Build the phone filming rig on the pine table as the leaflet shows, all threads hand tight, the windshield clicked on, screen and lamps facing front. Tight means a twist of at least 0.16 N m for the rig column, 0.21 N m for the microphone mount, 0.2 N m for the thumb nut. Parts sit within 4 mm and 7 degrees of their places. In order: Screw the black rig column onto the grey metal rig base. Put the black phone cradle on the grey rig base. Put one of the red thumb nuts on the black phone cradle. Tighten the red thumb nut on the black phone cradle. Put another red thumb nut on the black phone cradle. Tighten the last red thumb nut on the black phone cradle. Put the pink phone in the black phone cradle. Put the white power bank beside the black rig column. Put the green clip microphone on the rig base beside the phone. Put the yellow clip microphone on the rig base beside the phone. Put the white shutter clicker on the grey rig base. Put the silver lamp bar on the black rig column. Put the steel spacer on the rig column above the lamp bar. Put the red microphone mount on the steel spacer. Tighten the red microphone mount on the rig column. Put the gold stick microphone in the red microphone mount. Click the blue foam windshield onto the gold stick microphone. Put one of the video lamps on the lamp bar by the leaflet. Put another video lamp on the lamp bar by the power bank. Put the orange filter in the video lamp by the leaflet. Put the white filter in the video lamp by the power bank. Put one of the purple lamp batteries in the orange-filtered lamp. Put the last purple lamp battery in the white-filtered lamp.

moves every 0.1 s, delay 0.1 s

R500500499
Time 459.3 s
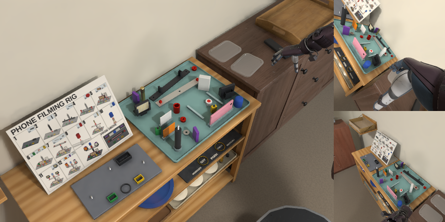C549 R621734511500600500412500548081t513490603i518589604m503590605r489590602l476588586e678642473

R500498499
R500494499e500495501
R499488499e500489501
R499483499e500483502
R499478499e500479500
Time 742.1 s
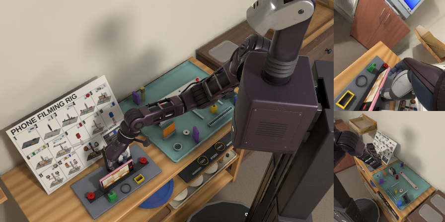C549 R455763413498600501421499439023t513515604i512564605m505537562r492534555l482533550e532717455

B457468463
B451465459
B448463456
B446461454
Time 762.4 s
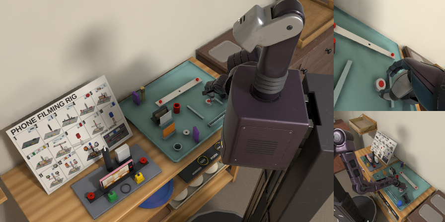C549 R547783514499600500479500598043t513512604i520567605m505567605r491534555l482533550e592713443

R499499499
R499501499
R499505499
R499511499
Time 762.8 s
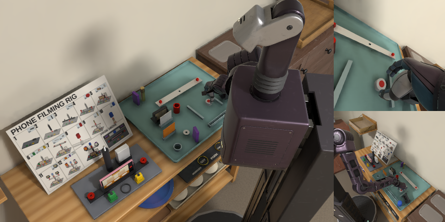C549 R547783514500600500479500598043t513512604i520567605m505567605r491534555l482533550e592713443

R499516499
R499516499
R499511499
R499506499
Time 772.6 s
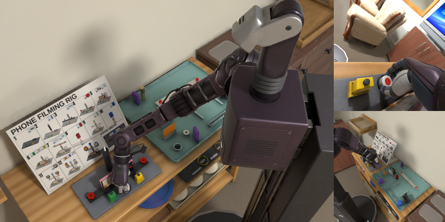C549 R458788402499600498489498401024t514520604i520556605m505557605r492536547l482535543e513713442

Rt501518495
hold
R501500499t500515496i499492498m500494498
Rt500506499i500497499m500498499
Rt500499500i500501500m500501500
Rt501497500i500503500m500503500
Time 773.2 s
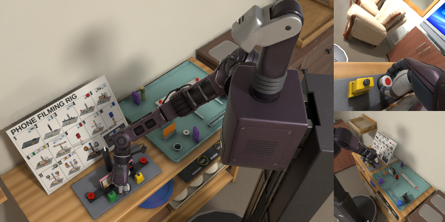C549 R458788402499600498489498401025t513520605i520557605m505558605r492536547l482535543e513713442

Rt501495500i500505500m500505500
Rt500491500i500511500m500509500r500498502l500499503
Rt499494500i500508500m500507500r500498505
Rm500504500r500499504
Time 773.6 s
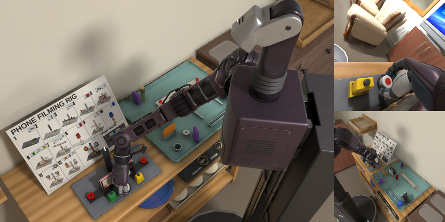C549 R458788402499600499489498401040t513513605i520565606m505565605r492534548l482534545e513713442

Rr500500503l501498503
Rl501499503
R500498499r500500502l501499502
R500486500l500500501
R501472501500501500500r500500502l500500501
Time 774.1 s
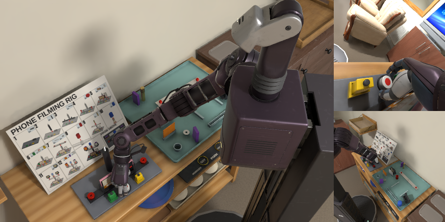C549 R458787402499600499489498401044t513511605i520567605m505567605r492534553l482532549e513713442

R508465506500507500500
R517465512500515500500r500500502l500500501
R527473519500520500500
R533480523500521500500
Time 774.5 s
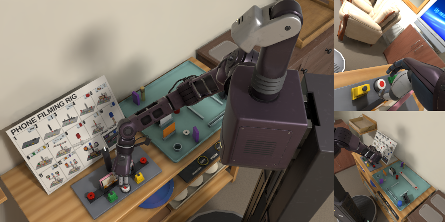C549 R462774405499600499477499403044t513511605i520567605m505567605r492534555l482532550e520711453

R537488525499521499500
R537492526499521499500
R538496527500521499500
R537498527500521500500
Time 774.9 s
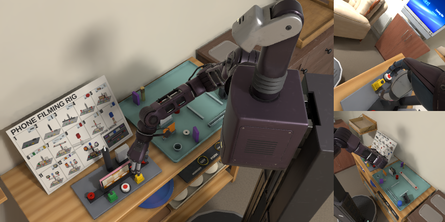C549 R476770416499600499450498413044t513511605i520567605m505567605r492534555l482532550e538708468

R537499527500521500500
R537499528500521500500
R536499529500521500500
R534500530500520500500
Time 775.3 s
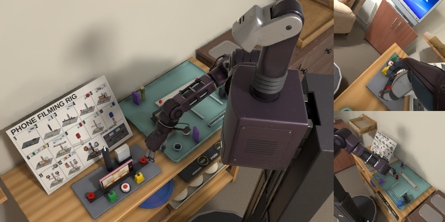C549 R490769427499600499428498431044t513511605i520567605m505567605r492534555l482532550e557702475

R531501532500520500500
R529501534500520499500
R527501537500521499500
R524500538501521499500
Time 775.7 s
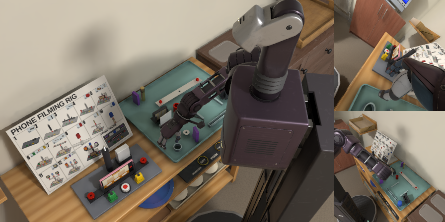C549 R502769440499600499411498454044t513511605i520567605m505567605r492534555l482532550e574695478

R520500540501521500500
R517501541501521500500
R513501543501521500500
R510501545501521499500
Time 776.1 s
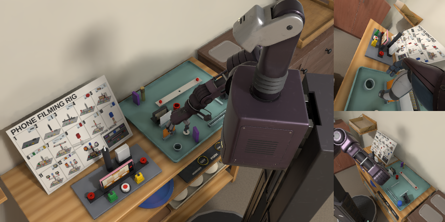C549 R510769456498600499402498480044t513511605i520567605m505567605r492534555l482532550e586689476

R505501545500521499500
R502501545500521499500
R499501545500521500500
R497500545501521500500
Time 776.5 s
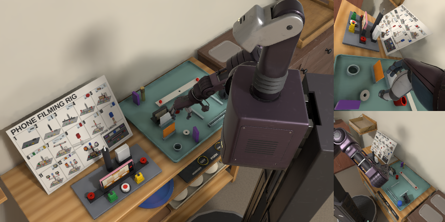C549 R512769475499600499400499509044t513511605i520567605m505567605r492534555l482532550e591688474

R494500545501521500500
R493501545501521499500
R492502545501521499500
R493504544500521500500
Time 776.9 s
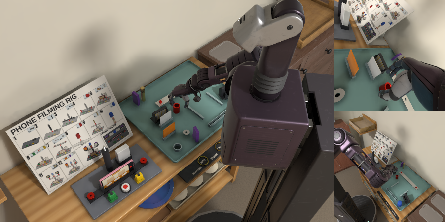C549 R510769493499600500407499537044t513511605i520567605m505567605r492534555l482532550e590692473

R493505543500521500500
R493508544501521500500
R493513542501520499500
R493518538501520499500
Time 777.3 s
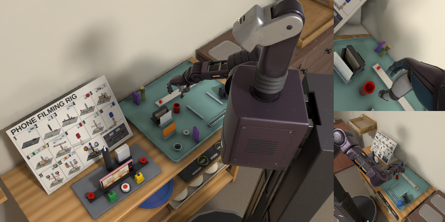C549 R508772511499600499421500562044t513511605i520567605m505567605r492534555l482532550e583698472

R495520526501517499500
R497520514501513500500
R498513505501507500500
hold
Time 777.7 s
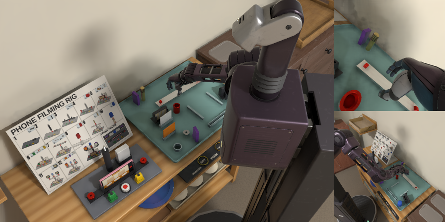C549 R507779520500600500435500576044t513511605i520567605m505567605r492534555l482532550e573706469

R499501499
hold
R500500499
hold
hold
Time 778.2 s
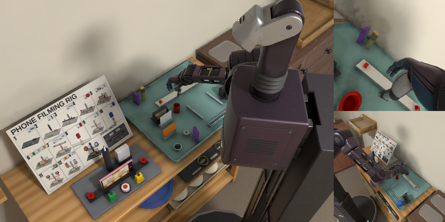C549 R506780521500600500437499577044t513511605i520567605m505567605r492534555l482532550e571707468

R500499499
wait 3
B497493500
B492481501
B488470502
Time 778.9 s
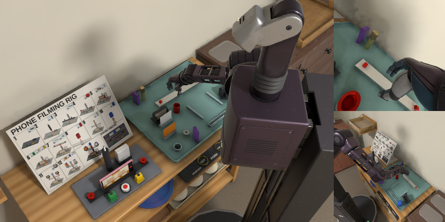C549 R507780522500600501437499577044t513511605i520567605m505567605r492534555l482532550e572707469

B487469501
B490476501
hold
hold
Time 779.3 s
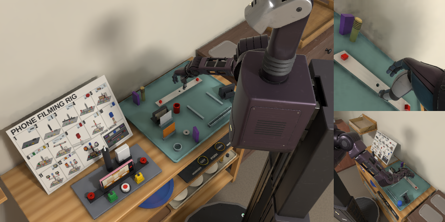C549 R514781534499600500436500577044t513511605i520567605m505567605r492534555l482532550e577707480

hold
hold
R501501502
hold
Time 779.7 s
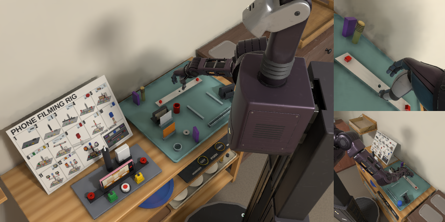C549 R512780532500600501436499577044t513511605i520567605m505567605r492534555l482532550e578707480

hold
hold
hold
hold
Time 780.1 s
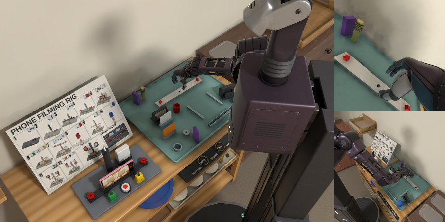C549 R513780532500600500436499577044t513511605i520567605m505567605r492534555l482532550e578707480

hold
R500501500t500499500i500501500m500501500
R500503499
R500507499m500501500
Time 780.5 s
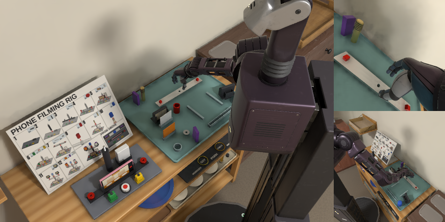C549 R513781533500600500436500577045t513511605i520568605m505568605r492534555l482532550e578707480

R500509499
R500507499
hold
hold
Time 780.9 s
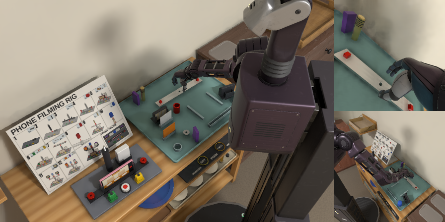C549 R513784532500600500436500577045t513510605i520568605m505568605r492534555l482532550e576708479

hold
R500503499
R500508498499500499500
R499514498
R499517499
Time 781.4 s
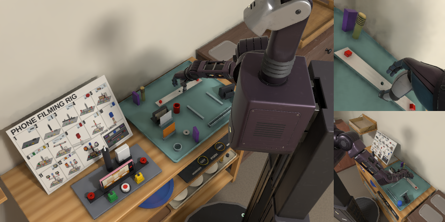C549 R513786532500600499436501577045t513510605i520568605m505568605r492534555l482532550e575709479

R500514499
R500508499
hold
R500501499
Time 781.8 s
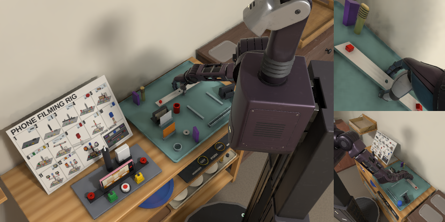C549 R513791532500600499436501577045t513510605i520568605m505568605r492534555l482532550e571710479

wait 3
Rt500505500i500495500m500495500
hold
Rt500505500i500495500m500495500
Rt500504500i500495500m500495500
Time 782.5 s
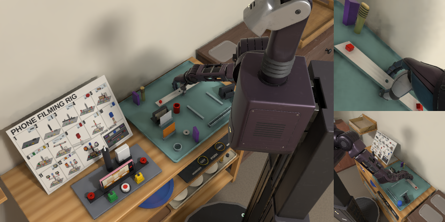C549 R513791532500600499436501577039t513513605i520565605m505565605r492534555l482532550e571710478

Rt500504500i500495500m500495500
Rt500504500i500499500m501500500
Rt500501500i500499500m500499500
Rt500507499i499496499m500497499r500500499
Rt501514497i499492498m499493498r500500497l501501498
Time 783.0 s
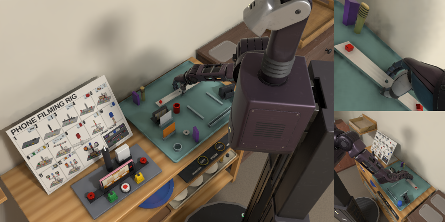C549 R513791532500600499436501577032t513517605i520562606m506562605r492534555l482532550e571710478

Rt501518495i499490497m500491497
R499495499i499490498
R500487499t501518495i499490498m500491497r500500498l500500498
R499474499r500500498
R500461497r500500498l500500498
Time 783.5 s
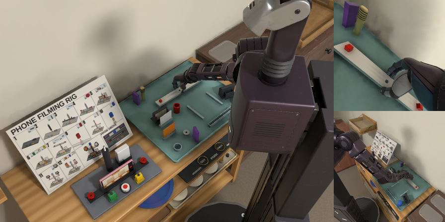C549 R513788532500600499436501577029t513518604i520560605m506560605r492534552l482533547e572710479

R499450496
R499444495500499500500r500500498l500501498
R498443493
R498442492500498500500
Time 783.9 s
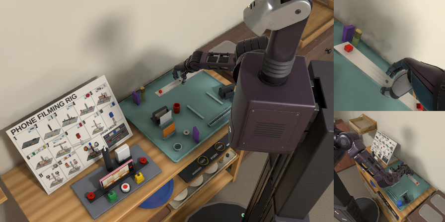C549 R513769531500600500436500577029t512518604i520560605m506560605r492534550l482534545e582704481

R498444492m499491498r500501498l500501498
R498446492500498500500
R498454493
R498464494
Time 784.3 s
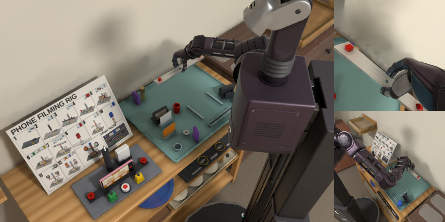C549 R512748528500600500434500575029t512518604i520560605m505560605r492535548l482535543e590695486

R498478495t502517496m500491497r499501499
R498489497
hold
hold
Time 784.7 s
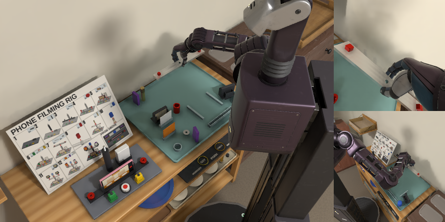C549 R512740527500600500434500575029t513518604i520560605m505560605r491535547l482535543e591692487

hold
R500499499
hold
B502504500
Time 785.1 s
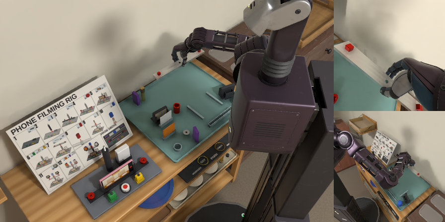C549 R512740527500600500434500575029t513518604i520560605m505560605r491536547l482535543e591692488

B505510500
B510518500
B514526500
B517533501
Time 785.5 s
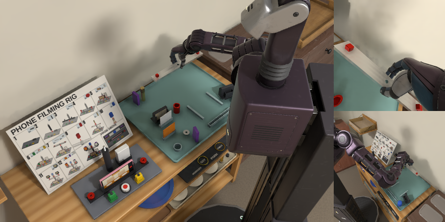C549 R509740523500600500434500575029t513518604i520560605m505560605r491536547l482535543e589692484

B520539501
B524545501
B527550500
B529555500
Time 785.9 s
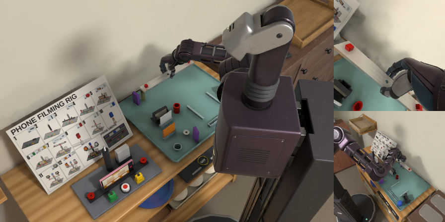C549 R497740506500600500434500575029t513518604i520560605m505560605r491536547l482535543e578692469

B531559501
B532561501
B533564501
B534565501
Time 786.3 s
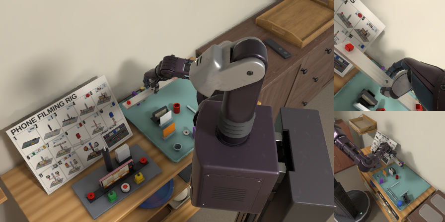C549 R481740483500600500434500575029t513518604i520560605m505560605r491536547l482535543e563692447

B534564501
B534563501
B533562501
B531559501
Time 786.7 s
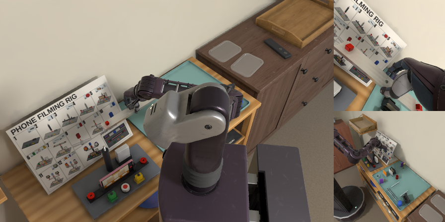C549 R463740458500600500434500575029t513518604i520560605m505560605r491536547l482535543e545692422

B529556500
R500499499 B527551500
B525547500
B521541501
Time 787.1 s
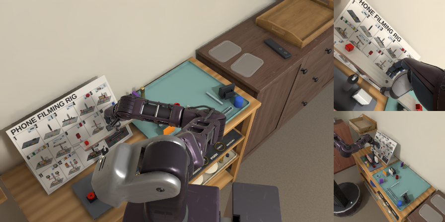C549 R448740436500600500434500575029t513518604i520560605m505560605r491536547l482535543e529692400

B517534501
B514527501
B510519500
B507512500
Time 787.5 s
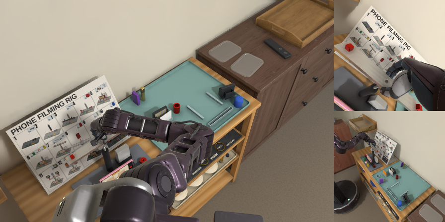C549 R439740423500600500433500575029t513518604i520560605m505560605r491536547l482535543e519692386

hold
hold
Rt500518496r500501500
hold
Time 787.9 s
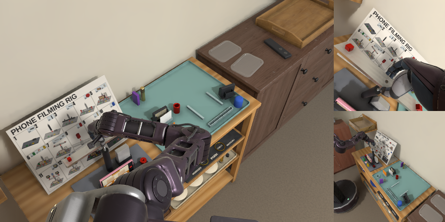C549 R437741422500600500433500575029t513518604i520560605m505560605r491536547l482535543e517692383

hold
hold
hold
hold
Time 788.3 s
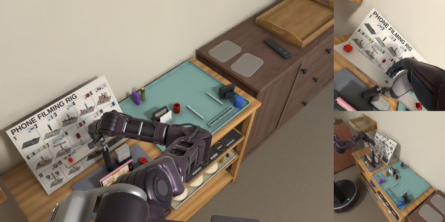C549 R438740422500600500433500575029t511518605i520559605m505560605r491536547l482535543e518692383

R500500500
R503506503501501499500t502518495
R506512507502501498500
R506514506
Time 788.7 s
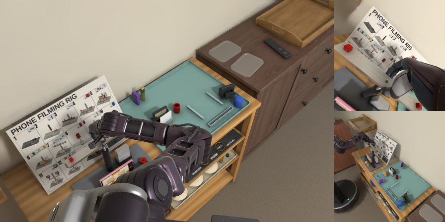C549 R438742423501600500434500575029t512518605i520559605m505560605r491536547l482535543e517692383

R503511502
R500506499
hold
hold
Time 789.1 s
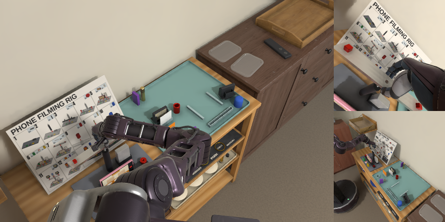C549 R440746424502600501434500575029t512518604i520559605m505560605r491536547l482535543e517694382

hold
R500499499500501500500
R500500499501502500500
R499500498501504500500t503518495
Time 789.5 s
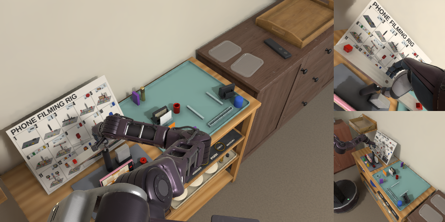C549 R440747424502600501435500576029t512518604i520559605m505560605r491536547l482535543e517694382

R499502498501503499500
R499503498
R500504499
R500505499
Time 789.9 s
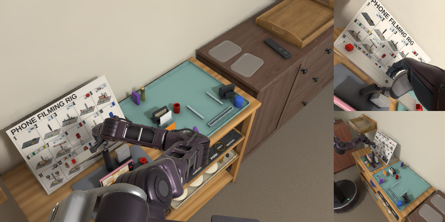C549 R440748424503600502437500578029t513518604i520560605m505560605r491536547l482535543e516695381

R500505499
R500505499
R499504499
R499504498
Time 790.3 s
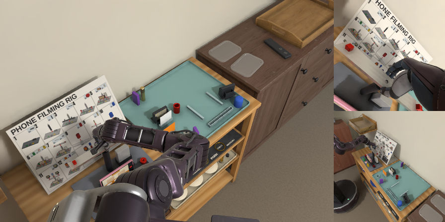C549 R440750424503600502437500578029t513518604i520560605m505560605r491536547l482535543e516696380

R499504498
R500504499
R500504499
R499504499
